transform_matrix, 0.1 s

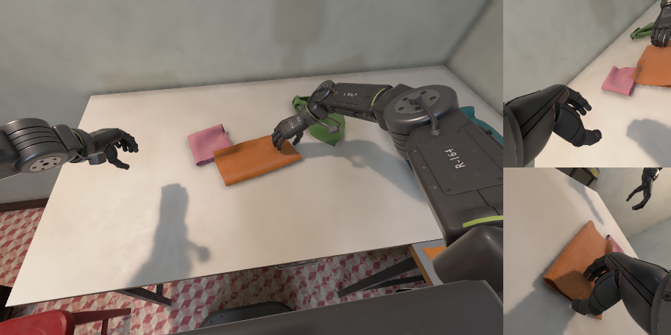R 606 -201 821, 14 3 -99, -17 99 1, 42, tips 13 12 104, 18 67 105, 3 66 105, -11 67 102, -23 69 92. L 516 233 952, 4 -16 -99, -96 26 -8, 36, tips 13 -15 104, 17 -64 106, 3 -63 105, -11 -63 102, -23 -66 92. Base. Head -9 54. Camera 126 -10 1397, 57 -9 -81, -15 -99 0
right matrix: -0.976 -0.168 0.140 0.606 -0.166 0.986 0.030 -0.201 -0.143 0.006 -0.990 0.821; gripper: 0.042; thumb: 0.013 0.012 0.104; index: 0.018 0.067 0.105; middle: 0.003 0.066 0.105; ring: -0.011 0.067 0.102; little: -0.023 0.069 0.092
left matrix: -0.272 -0.961 0.044 0.516 -0.952 0.262 -0.157 0.233 0.139 -0.084 -0.987 0.952; gripper: 0.036; thumb: 0.013 -0.015 0.104; index: 0.017 -0.064 0.106; middle: 0.003 -0.063 0.105; ring: -0.011 -0.063 0.102; little: -0.023 -0.066 0.092
base: 0.000 0.000 0.000
head: -0.151 0.948

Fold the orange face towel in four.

right matrix: -0.976 -0.168 0.140 0.607 -0.166 0.986 0.030 -0.201 -0.143 0.006 -0.990 0.818
left thumb: 0.012 -0.015 0.104; index: 0.017 -0.064 0.105; middle: 0.003 -0.064 0.105; little: -0.023 -0.065 0.091
